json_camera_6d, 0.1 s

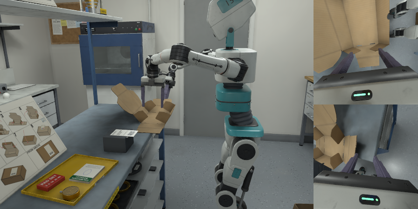R 60 -34 1917, -25 95 -21, 18 25 95, 60. L -23 3 1515, -1 96 27, 98 6 -18, 100. Base. Camera 1400, -3 -96 -26
{"right": {"position": [0.060, -0.034, 1.917], "rotation": [-0.953, -0.199, 0.229, 0.175, 0.253, 0.951], "gripper": 0.060}, "left": {"position": [-0.023, 0.003, 1.515], "rotation": [0.195, -0.264, 0.945, 0.981, 0.062, -0.185], "gripper": 0.100}, "base": [0.000, 0.000, 0.000]}

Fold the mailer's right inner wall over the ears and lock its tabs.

{"right": {"position": [0.060, -0.035, 1.917], "rotation": [-0.953, -0.199, 0.229, 0.176, 0.253, 0.951], "gripper": 0.060}, "left": {"position": [-0.023, 0.003, 1.515], "rotation": [0.195, -0.265, 0.944, 0.981, 0.062, -0.185], "gripper": 0.128}, "base": [0.000, 0.000, 0.000]}
